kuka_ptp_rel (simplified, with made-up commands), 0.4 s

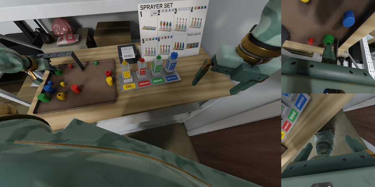R joints 120 43 -95 122 -107 109 -137, 398 -156 201, -1 0 -100, 0 -100 0, 110. L joints 62 109 -84 107 68 -31 -121, 382 643 51, 55 27 -79, -46 89 -1, 0. Torso joints 279. Base. Head 18 60. Camera 154 21 457, 48 15 -87, 31 -95 0

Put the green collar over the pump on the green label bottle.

R: PTP_REL {A1 -0.03, A2 -0.26, A3 -0.04, A4 -0.25, A5 -0.01, A6 0.02, A7 -0.02}
L: PTP_REL {A1 -0.36, A2 -2.15, A3 -0.82, A4 -2.31, A5 -1.49, A6 1.15, A7 0.60}
L: GRIP(0.2)
